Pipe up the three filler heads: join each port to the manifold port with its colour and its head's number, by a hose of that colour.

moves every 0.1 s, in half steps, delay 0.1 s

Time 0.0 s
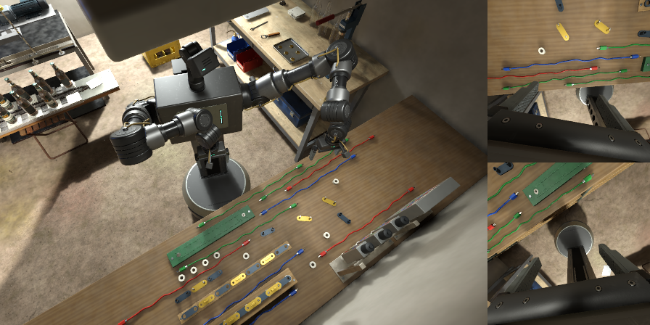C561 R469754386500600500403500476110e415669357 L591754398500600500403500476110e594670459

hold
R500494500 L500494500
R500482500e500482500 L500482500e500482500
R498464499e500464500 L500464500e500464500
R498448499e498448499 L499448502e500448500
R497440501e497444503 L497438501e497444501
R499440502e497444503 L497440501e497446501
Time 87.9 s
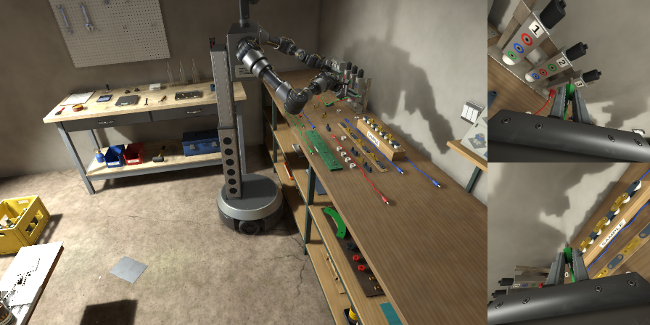C534 R653671652586551508474556421016e554647592 L660671763590542487521433429014e574636837

R501500504 L501500504 B505500543
B506500544
B504500532
hold
R497500490 L497496490
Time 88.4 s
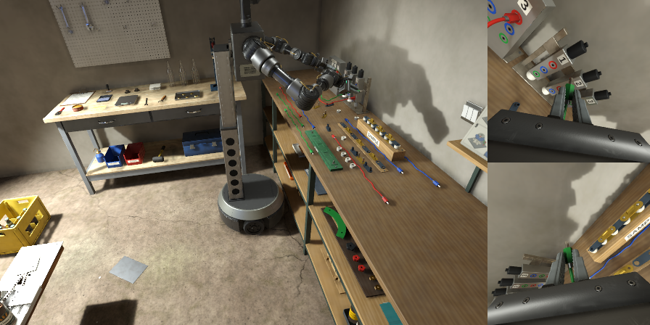C534 R662671674584551518484556419016e571647601 L656672784591542498530433432014e561636847

hold
hold
hold
hold
hold
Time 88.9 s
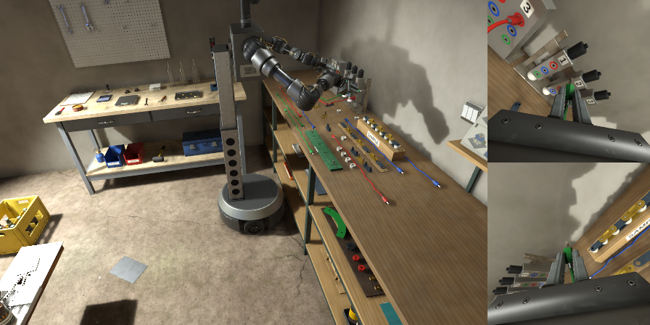C534 R661671673584551519484556419016e571647601 L655671783591542498530433432014e561636847

hold
hold
hold
hold
hold
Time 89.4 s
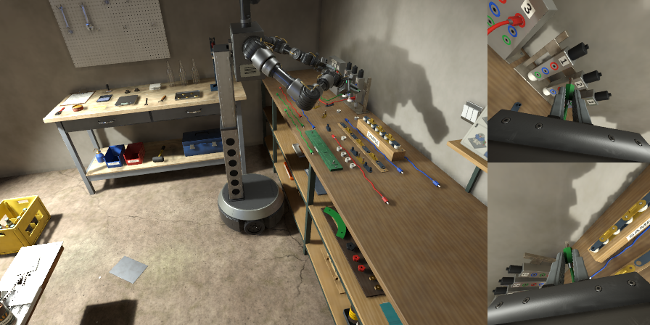C534 R662671673584551519484556419016e571647601 L655671783591542498530433432014e561636847

hold
hold
R501500522500498502500 L500498516498504502500
R505500548499494506500 L502500538497506505500
R510500581499490508500 L504502566493510507500
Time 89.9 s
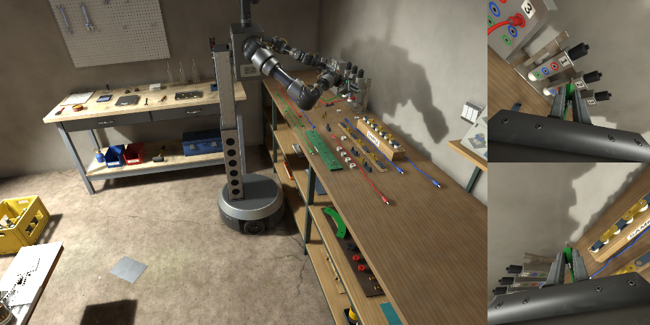C534 R662671674584551519484556419016e571647602 L655671784591542498530433432014e560636847

R513500601497488510500e552500577 L502504585492514511500
R513502615498486512500e556498591 L502504595492516511500
R511502616498486514500e555492597 L501502593492516511500
R511504614498486514500e549492600 L501502591492516511500
R512500611500486514500e545486601 L503498589492516511500
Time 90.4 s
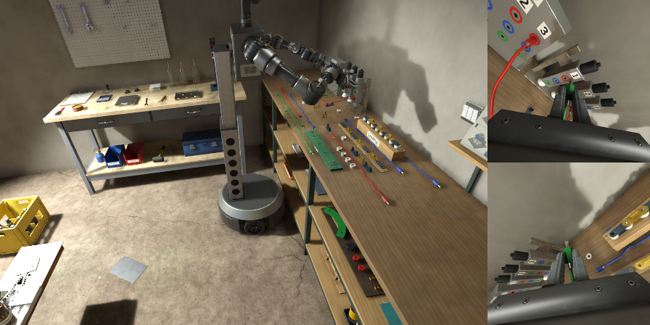C534 R665672697577558526487554417016e583648620 L656672802586548486528431433014e551629859

R512500611500486512500e541482599 L501500591492516513500
R512500611500486512500 L503502590492516511500
R510502608498486512500 L503502587492516511500
R510502596497488510500 L501502577493514509500
R507500572499492508500 L500498557495510507500
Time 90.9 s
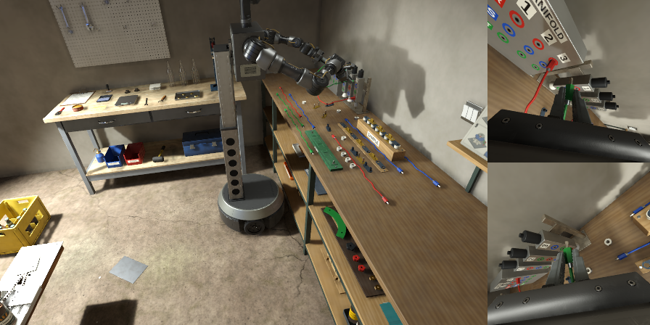C534 R668672722567566533491552415016e592644643 L656673823579555472526429434014e544622865

R504500544501494506500 L499498536497506505500e503484504
R501500518 L500498514
hold
R500498498 L500500498
hold
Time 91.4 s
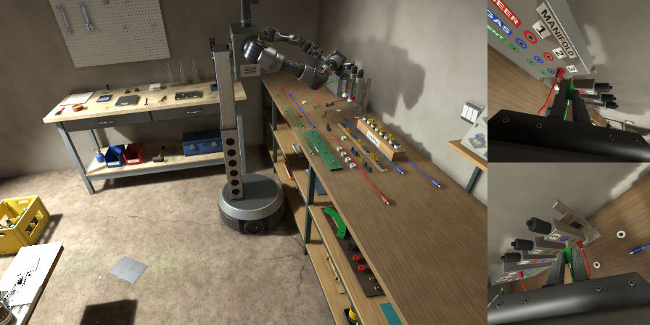C534 R669673733562569536493551414016e594641653 L657672831575556466525428435014e544619866

hold
hold
hold
R500506498 L500506498
R500518498e502514498 L500518498e502518500
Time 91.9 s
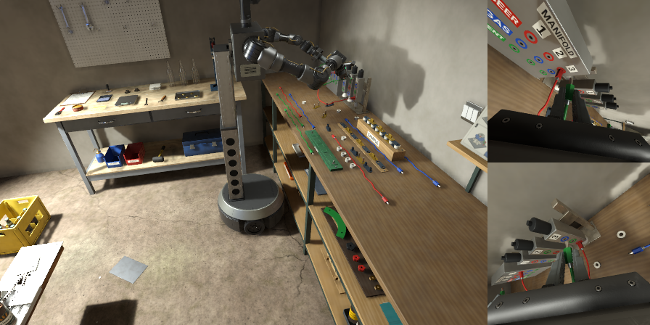C534 R669673733562569536493551415016e594641653 L657673832575556466525428435014e544619866

R500534498e502530498 L500534500e502534500
R500548500e502544500 L500548500e500548500
R500558502e498552500 L500556502e500554498
R500556500e498552500 L500556500e502552498
R498552498e498550500 L498550500e502548500
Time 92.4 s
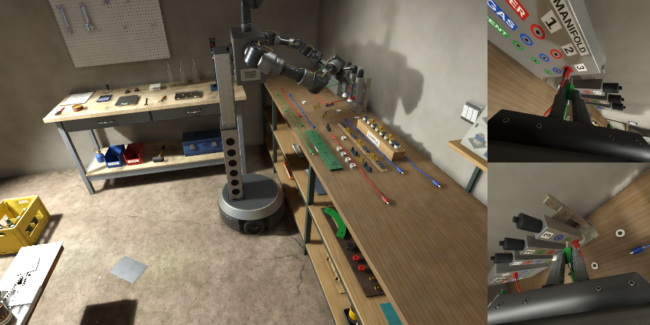C534 R669681733563569536493551415016e594648653 L657681831575557466525428435014e544627866

R500544498e500546500 L500544498e502546500
R500542498e500544500 L498542498e500544500
R500540500e502542500 L500542498e502544500
R500546500e500546500 L500544500e500546500
R500548500e500546500 L500546500e502548500
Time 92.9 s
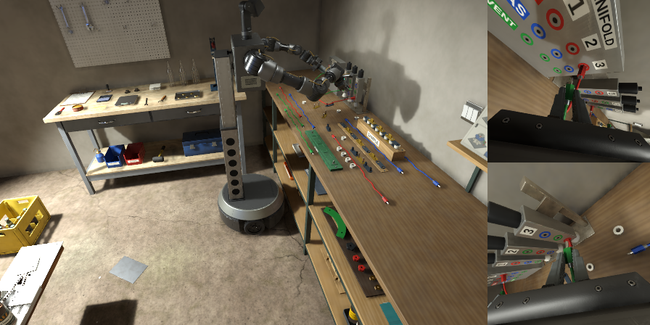C534 R669692733563569536493551415016e594659653 L657692831575556466525428435014e544638865

R500548500e500548500 L498546500e500546500
R500544500e500546500 L500544498e500546500
R498544500e500546500 L500544500e500544500
R498542500e500544500 L500544500e502546500
R498542500e502544500 L500542500e500544500
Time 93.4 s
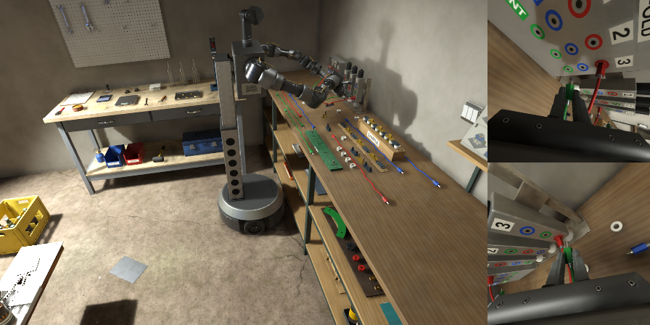C534 R669703733563569536493551415016e594670653 L657703831575556466525428435014e544649865

R500534498e504542501 L500534498e500542502
R500522498e504530501 L498522498e500530502
L498508500
hold
hold
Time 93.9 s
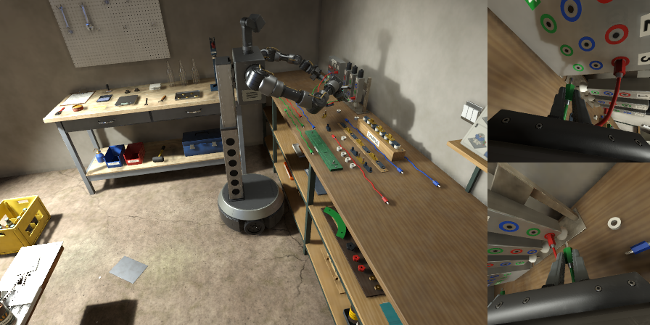C534 R669710733563569536493551415016e594678653 L657710831575557466525428435014e544657866

hold
hold
R507476509499494504500 L508496503497508507500
R513450518497488510500 L515488508492516513500
R521422531496480517500 L522480511488524518500
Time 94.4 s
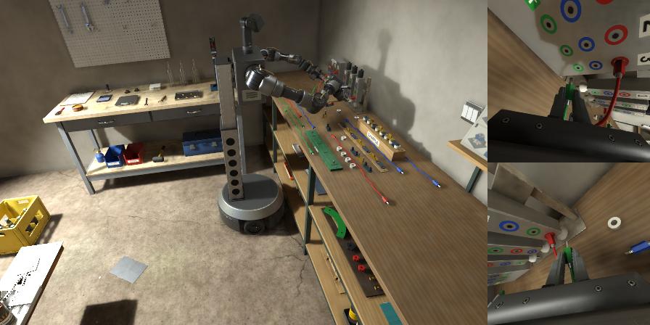C534 R669709733562570536493551414016e595677653 L657710832574557465525428435014e544656866

R522424537495478521500 L524484509487526520500
R522446541497480519500 L527498494488522516500
R518484540498486514500 L529514478490516512500
R515518534 L525530466495508507500
R512534527 L521532467
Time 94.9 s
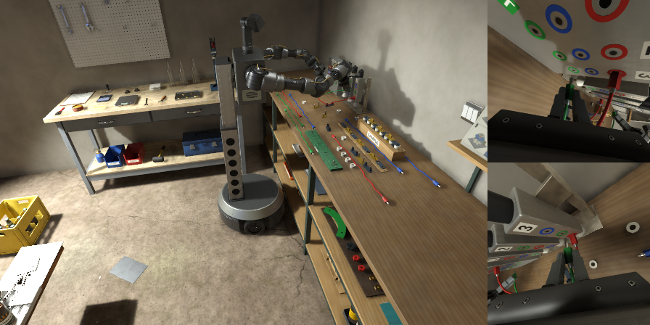C534 R674696742546578543499549413016e600657668 L663708832559561448523425438014e559652857

R508528515 L513524478
L504510489
hold
R498500500
hold
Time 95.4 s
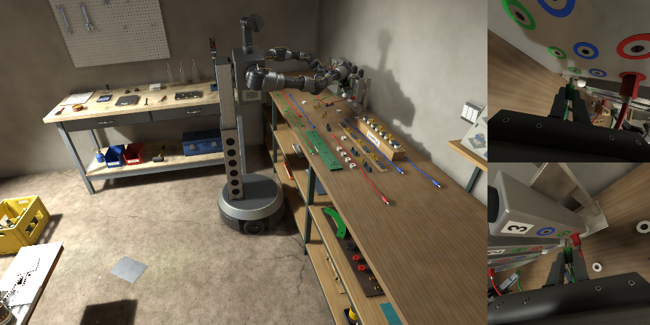C534 R675701745545578543500549413016e600657673 L666713827558562447523425438014e564654852

hold
hold
hold
hold
R508502499502498488500 L506502501502500486500
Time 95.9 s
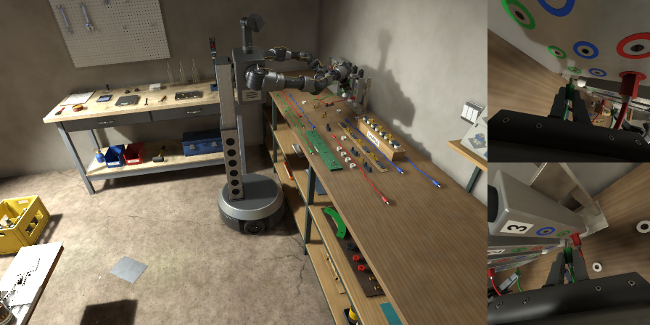C534 R676701745545578543500548413016e600657673 L666713827558562447523425438014e564654852

R514504500504498473500 L512504502504500473500
R516508500504498469500 L515506506503500467500
R514504502504500473500 L517502504502500471500
R514500502504500483500 L514502502501500482500
R514500502 L514502502
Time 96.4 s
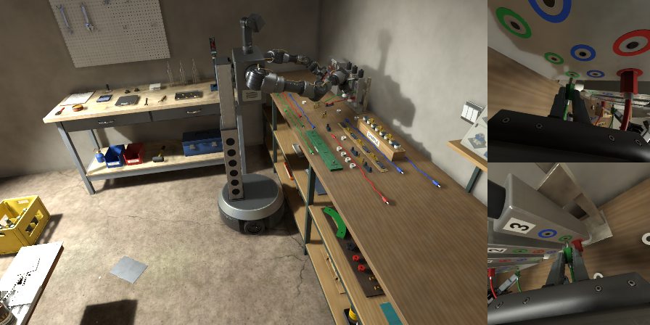C534 R678702745557569545508549413016e599665666 L668713828567552448510423437014e559660854

R520500501 L518500501
R520504501500500498500 L520502501
R516502500 L516500502
hold
R512502500
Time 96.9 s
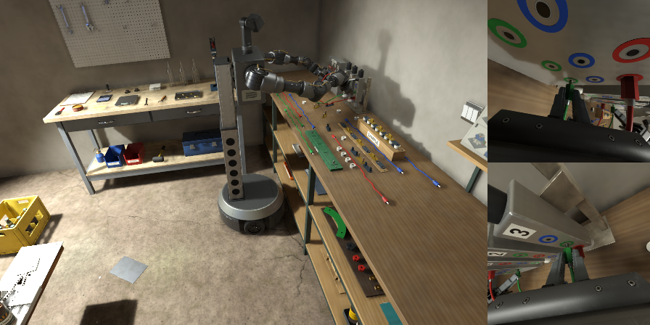C534 R681702746559567546511550414016e598665667 L671714828569550448507423436014e562661851

L510500501500498498500
L508500501
hold
R512502500 L510502501
R520506499500502500500 L521504503500498498500
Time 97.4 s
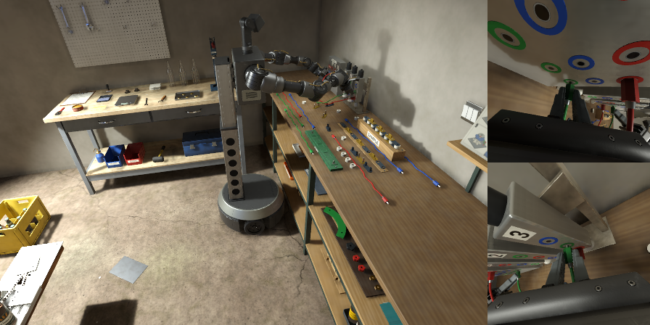C534 R682702746559566546511550414016e598665668 L672714828569550448507423436014e562661851

R530508500502504500500 L529506504
R538510500502504498500 L537508505500496498500
R546514499501506496500 L545510505502494498500
R555516500 L552512507
R550516499 L548512507502494498500
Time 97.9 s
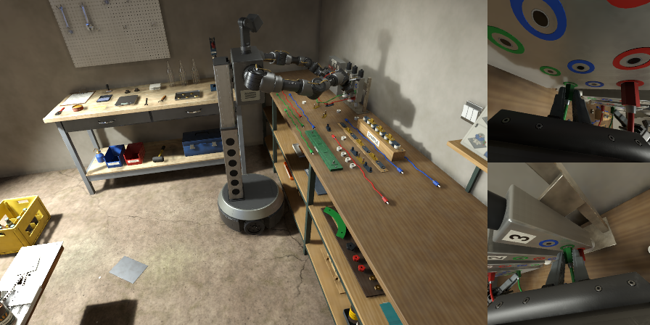C534 R683702746559566546511550414016e598663671 L673714828570549448507423437014e566661847

hold
R542514500 L539510506
R526510498502506498500e502506484 L527506504502496498500
R512506498502504498500 L512504502502498498500
R500500498500502500500 L500500500
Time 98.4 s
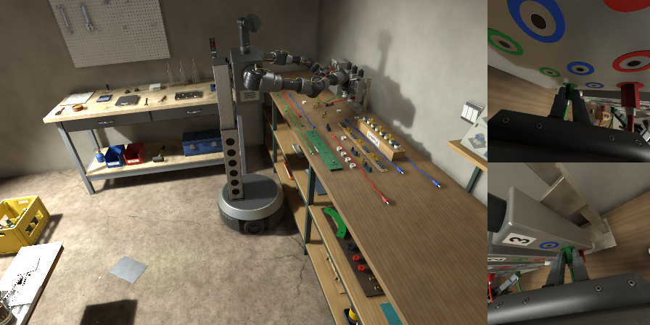C534 R683702746559567546511550414016e599662672 L673714828569550448507423436014e568661846

R494498499 L496498499500500498500
R494498499500500500500 L494498499
R496498499 L496498499500500500500
hold
hold
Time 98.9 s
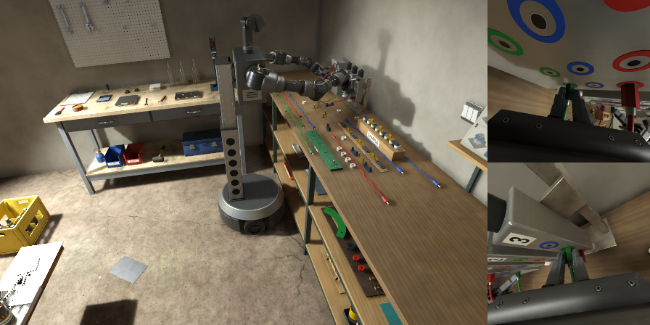C534 R683702746559566546511550414016e599664668 L673714828569550448507423436014e564661851

R496498499500500502510 L496498499500500500511
R494498499500500502509
hold
R495498497 L498498498500502500500
R497498496 L496498501
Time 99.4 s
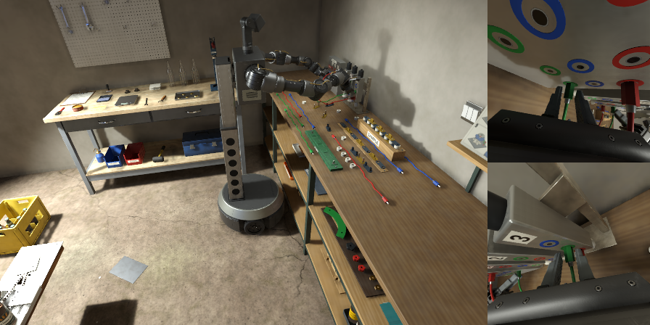C534 R682702746559567546510550414025e599663668 L672714828569550448507423436025e563661851

R482488486 L479490509
R464472477500500498500 L457478524
R452452465502502498500 L441456541500496498500e428476563
R451438459504504497500 L441436549499494494500
R459436457509512495500 L450412544498486484500
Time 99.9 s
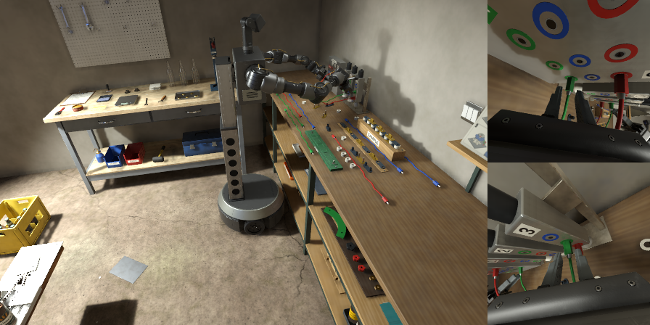C534 R677697743559566546511550414025e599666661 L666710832569550448507423436025e556659857

R469442454515520494500e494520444 L463398524497478476500
R481452438519526491500 L478396487494472475500
R489458413521528491500 L489402451493468477500
R496472389521526489500 L502428415493470483500e485502506
R502482376521524491500 L511452395494472489500
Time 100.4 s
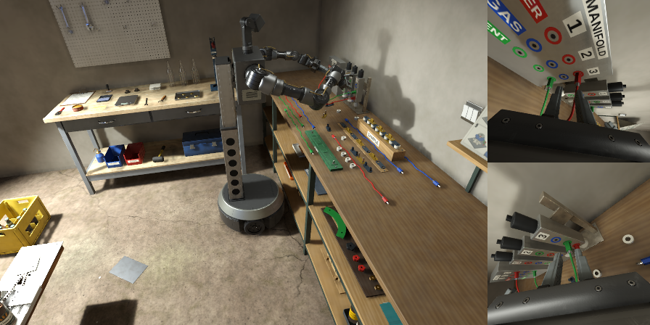C534 R670684730570557543501559419025e597672647 L658689835584537461506421440025e537655869

R507492372517520491500e463532396 L517476382493476495500
R510494373515520494500e461524399 L521488382494478499500
R510496373513518492500e455522401 L521494382494480499500
R508496376513518492500e452520408 L521496382494480501500
R508496376513516492500e449516413 L519496384494480501500
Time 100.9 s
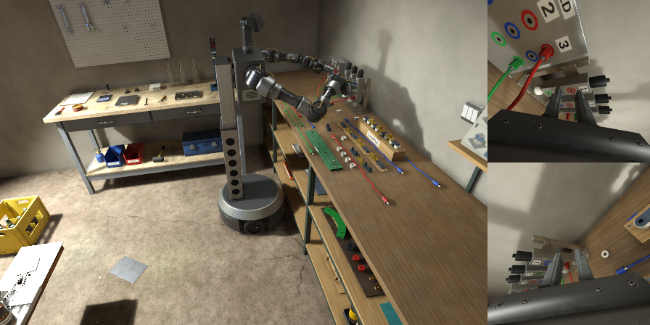C534 R672682701580547537492570429025e588679624 L662682809592531477514417445025e546660863

R509496385511516494500e452510424 L519496392494482501500
R507498410510512497500 L516498415496486501500
R505498441506508497500 L510500444498490500500
R502500471504504497500 L504500475
hold
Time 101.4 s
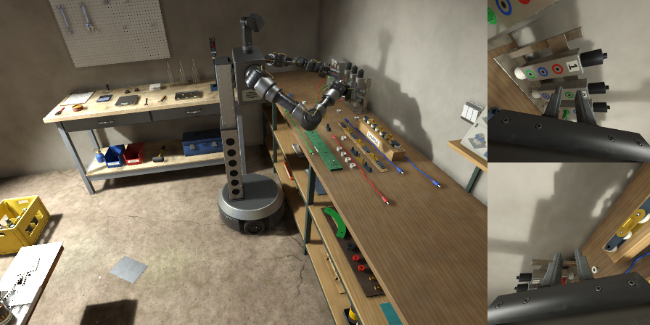C534 R673681677586540532488576437025e578681608 L666681786594531487521415451025e561666850

L500500500
hold
hold
hold
hold
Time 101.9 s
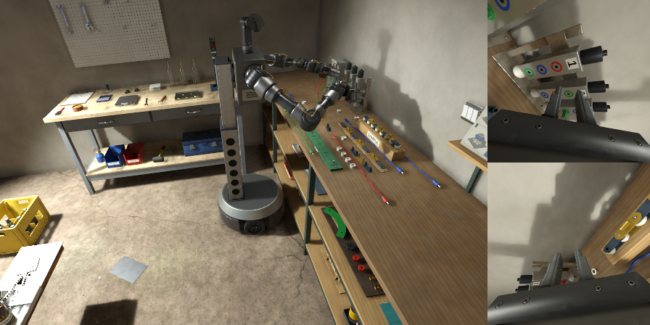C534 R673681675586539531488577437025e577682607 L666681785594531488521415451025e562667849

B498500495
B495500487
B491500476
R495498495 L497496496 B487500466
L497496494 B483501456
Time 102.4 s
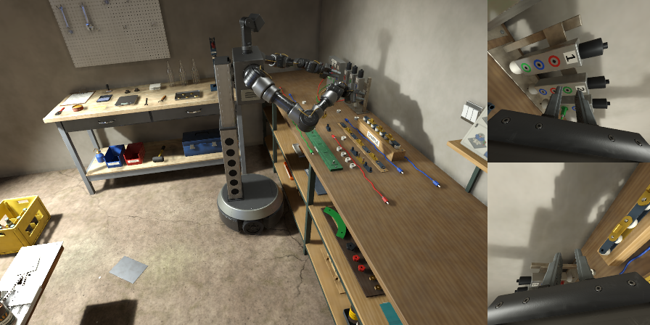C534 R671681670587540529486577437025e572682604 L667682780594531485520415451025e564667847

B479501447
R498498498 L497498496 B476501439
R498498498 L498498498 B474502434
R498498498 B472502427
L500500498 B469502422
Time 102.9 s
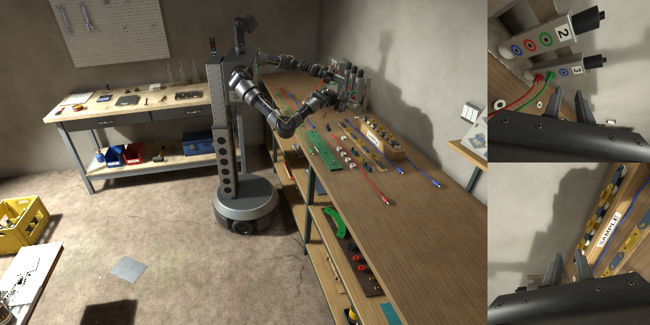C534 R647681636591540512474577441025e538682590 L664681745590531468510415448025e576667830

B467503418
L496498499 B467503414
B466503413
B465503414
B466503414
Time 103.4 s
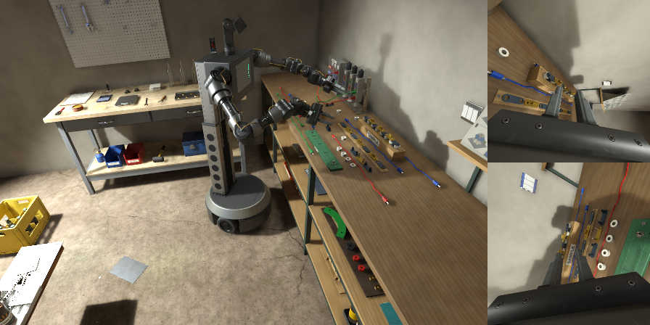C534 R600681594591539485459577451025e483682582 L648681693577531444495415447025e589667800

R498498502 B467503415
B468503420
B469503424
B471502429
B474502436
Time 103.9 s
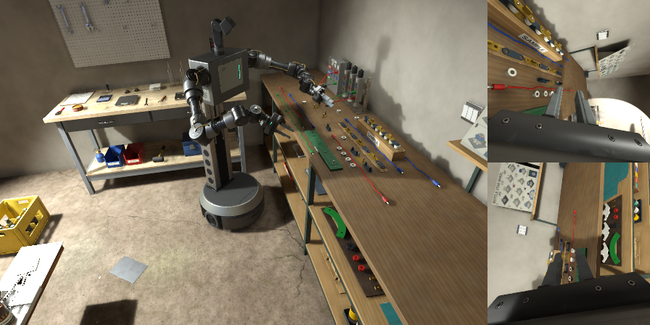C534 R542681568582540459446577466025e426682591 L617681649557531424479416451025e591667768

R504500501 B476502442
R504500501 L502500502 B480502450
L502500502 B484501460
B488501469
R506500501 L507502503 B491501477
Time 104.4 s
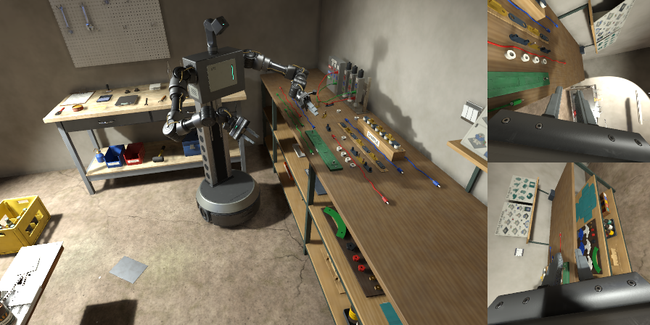C534 R500681561573539444440577477025e391682606 L589681625541531414470416456025e588667747

B495501486
R504500501 L504500501 B500501495
B509501499
L504502499 B519501499
B531501497
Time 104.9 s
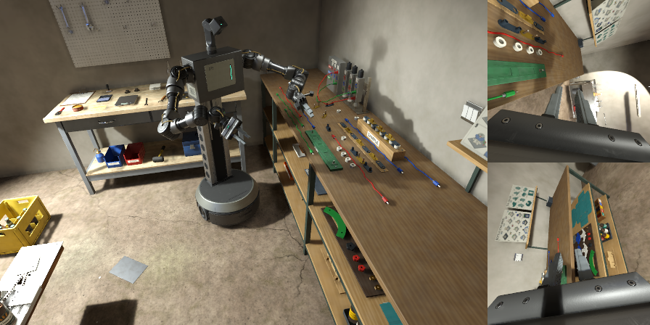C534 R492681560570539441440577479025e385682609 L584681622537530412468415457025e587667743

B541500494
B551500493
B559500494
B564500496
B568500496
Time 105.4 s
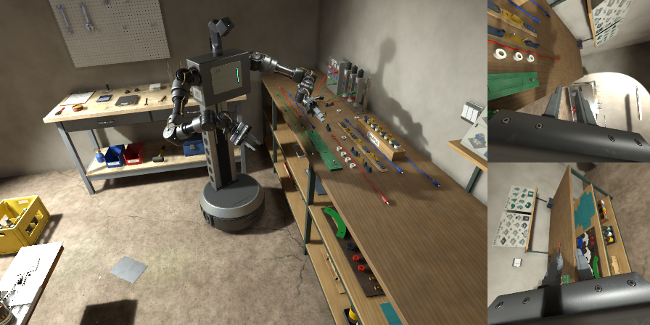C534 R505681542570539441440577479025e398682591 L596681603537531412468415457025e600667725

B571500496
B571499496
B570499496
B567499498
B562499499
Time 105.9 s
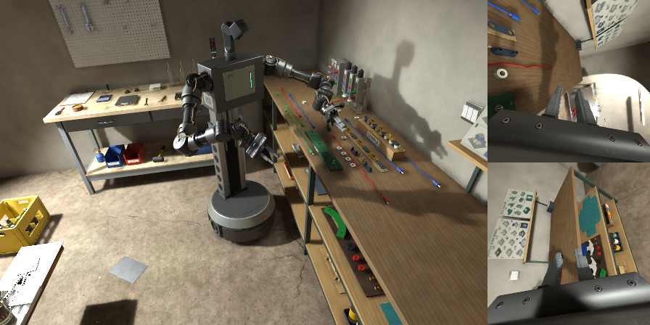C534 R524681511570540440439577480025e417682561 L616681572536531412468415457025e620667694

B555499499
B547499500
B538499501
B527499501
B516500502
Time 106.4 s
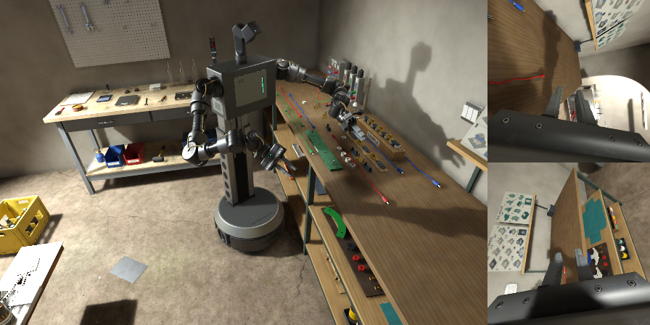C534 R538682488570540440439577480025e431682539 L630682549536531412468416457025e634667671

B506500504
B501500509
B500500518
B501500529
R506502499 L504502501 B502500539
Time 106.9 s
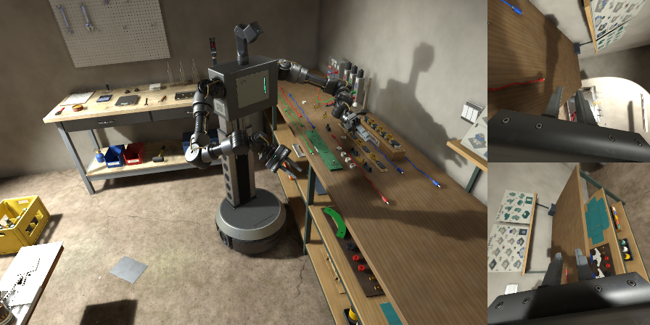C534 R543681487571539442440577478025e436682535 L634681549538531413469415457025e636667671

B503500548
L503500504 B503500557
R503496504 L501500504 B503500564
L501500504 B503500571
B503500577
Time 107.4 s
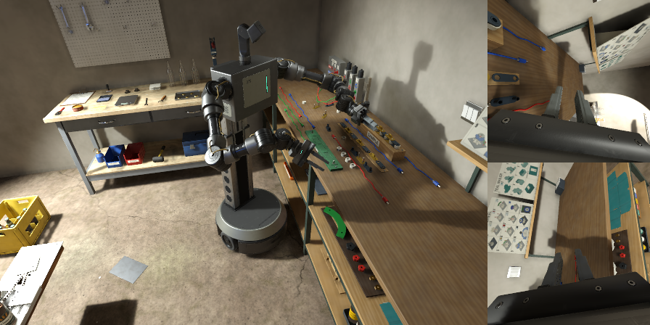C534 R576681499580539455444577468025e461682527 L654681576553531421477415452025e635667697

L502500502 B504500582
R500500502 B504500584
R500500502 B504500585
L498498502500498500500 B504500585
B504500585
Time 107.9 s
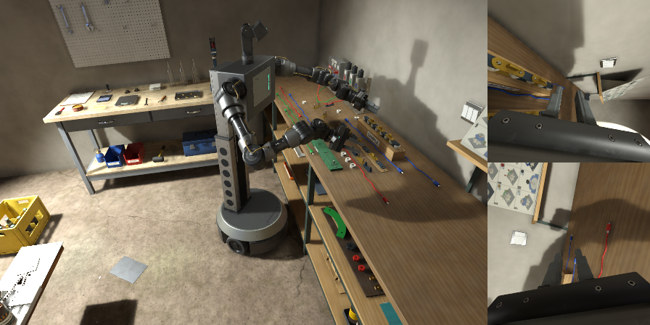C534 R622681531590540480456577454025e504682525 L675681627573531439492415447025e622667737

B504500582
B503500579
B503500574
B503500568
R498498498 L500498498 B503500561
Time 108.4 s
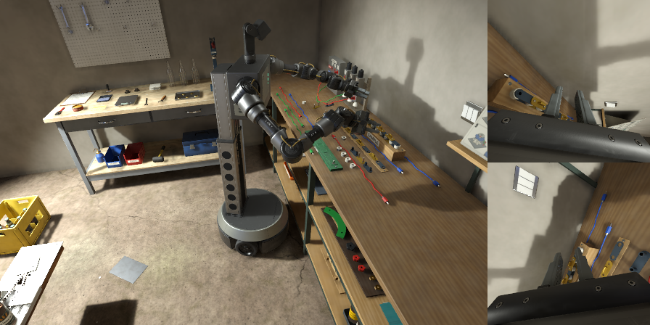C534 R657681574592540506470577443025e545682535 L680681681588531463507415447025e598667771

B503500551
R497500496 L501500496 B502500543
R497500496 L499498496 B502500533
R497500496 B501500522
L497498496500502500500 B501500511
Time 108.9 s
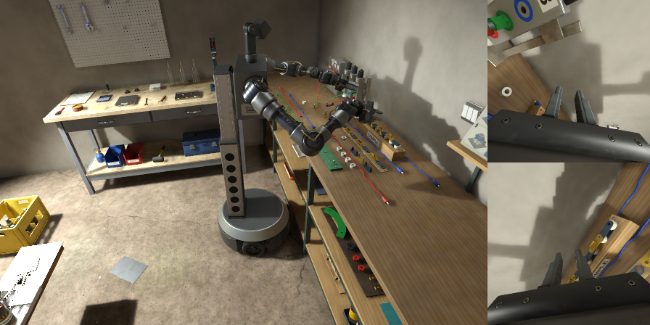C534 R671681604589540522481577439025e569682546 L676681714593531479517415449025e579667788

R499500494 L501500494
hold
hold
hold
hold
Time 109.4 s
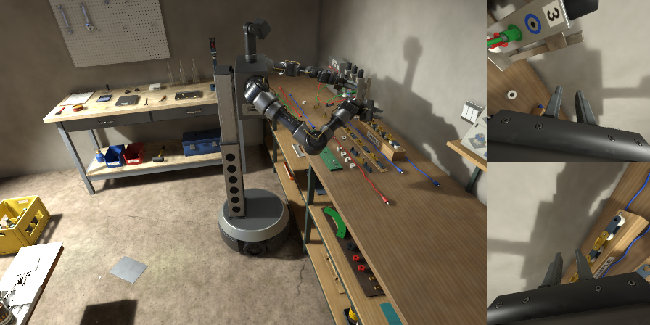C534 R673681607589539524482577438025e571682547 L675681717593531480517416449025e577667790

R509518478495506507503 L491518495503490504500
R520536455490514512505 L482536488505480507503
R532554431486520518500 L473556482508470511500
R535564420485522520503 L471562480508464513505
R536566416483524523500 L469566480510462513500
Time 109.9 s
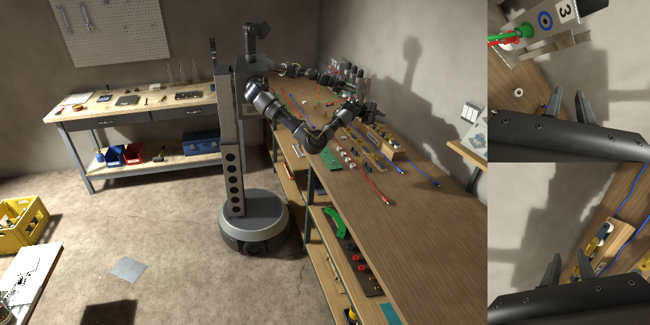C534 R676686600587546515473572436030e572681548 L672686716593535491526418450028e579670785

R532564416481524523500 L467566481510460515500
R527562421481524523500e524480515 L471564482511462517500
R521562426483522523504e522482515 L473564480509464521500
R516558429485522520500e520484515 L479560479509466523500
R511554436485520518500 L481556481508466525503
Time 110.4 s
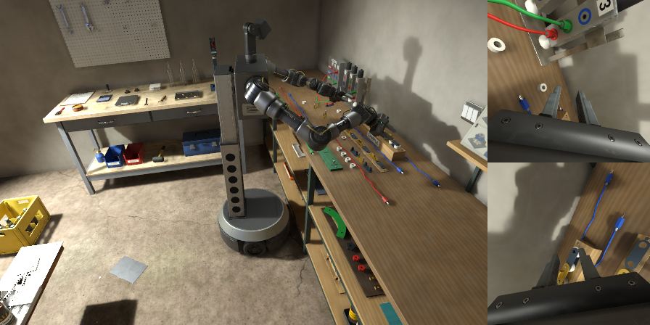C534 R683702581578562492449556434037e576678550 L666702711586546521550426455030e584681769

R503550439484520516500 L483552482508468527500
R498548444486518516500 L485550482508470529500
R494544448488518516500 L489546481509474531500
R493542453488516516500 L493542481507476531500
R489542455488516516500 L495542481507476533500
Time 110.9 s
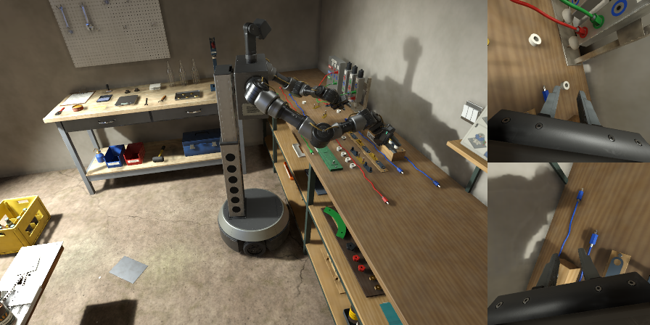C534 R684713567567570474433541438037e580676554 L662714707566561544575443466033e585691748

R486540458488516514500 L495540481507476533500
R486538460490516514500 L495538481507476533500
R486538458490514514500 L495536481505476534500
R488536461490514512500 L495534481505478532500
R489532467492512511500 L495530482504482526500
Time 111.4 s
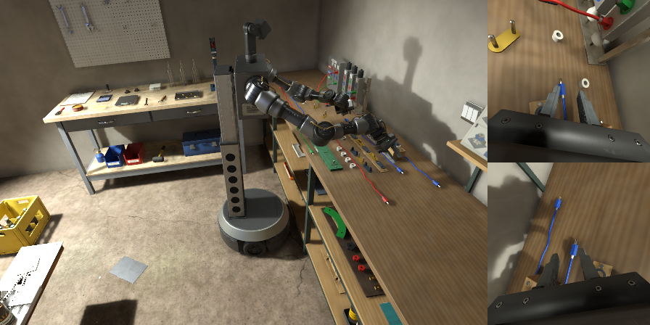C534 R681723557554574460422527444037e582676557 L661723702538572558592467480033e587691727

R493518481495508507500 L496518488502490516500
hold
R498498498498500500500
R498498500 L498500502500500500500
hold
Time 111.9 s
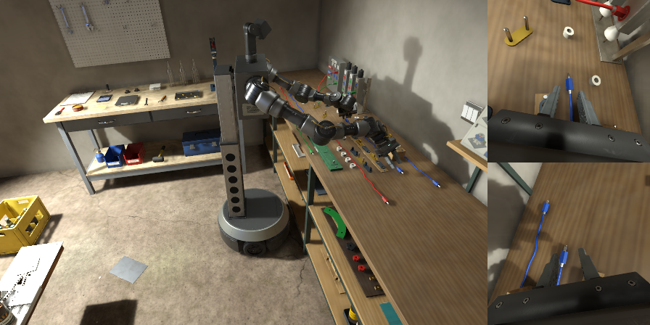C534 R680727553548575454417521448037e583676559 L660727700524575561597479487033e589687717

hold
R519508505495498507500 L509506517501498508500
R534516511492498513500 L517512534502498516500
R541526516490498516500 L520524538503498518500
R530536512494498511500 L516536528502500514500
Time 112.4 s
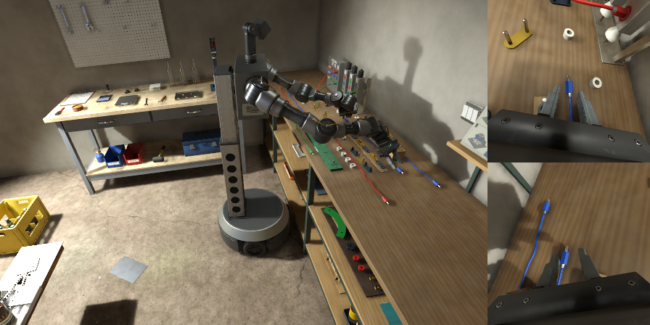C534 R682728553546576453417516446037e586673564 L661728703520575562598484488033e590685717

R515540508e524488553 L510542513
R504536501 L504536501
R500522500 L501522496
R500510500
hold
